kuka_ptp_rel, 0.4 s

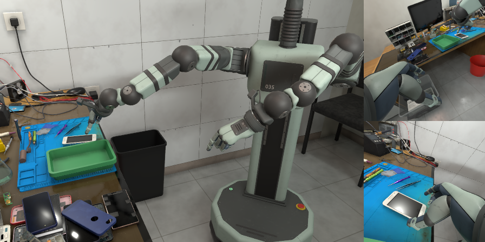R joints 108 17 -32 55 33 -49 108, 494 -640 66, 26 -42 -87, -86 -51 -1, 48, tips 13 -2 104, 12 80 104, 5 36 62, -8 34 56. L joints 124 -4 27 67 -22 -32 -1, 564 -109 151, -33 -36 -87, -75 67 1, 46, tips 13 1 105, 13 -80 106, 5 -36 63, -8 -33 56. Torso joints 594. Camera 1339 74 622, -83 -33 -45, -38 93 1

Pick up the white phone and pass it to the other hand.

R: PTP_REL {A1 -3.81, A2 2.79, A3 1.75, A4 -1.35, A5 -2.52, A6 5.58, A7 -0.42}
R: GRIP(47.6)
L: PTP_REL {A1 0.01, A2 0.05, A3 -0.02, A4 0.06, A5 -0.03, A6 0.02, A7 -0.03}
L: GRIP(46.4)
